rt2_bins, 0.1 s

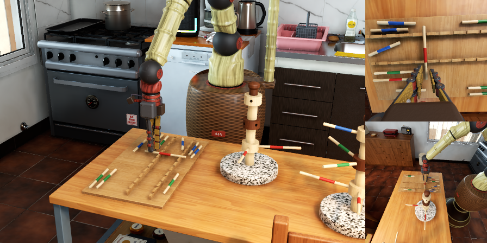R 592 -184 56, 0 0 -100, 99 -10 0, 20. Base. Camera 2093 287 795, -90 -21 -38, -23 97 0

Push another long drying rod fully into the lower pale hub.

0 128 128 124 128 128 128 217 128 128 128
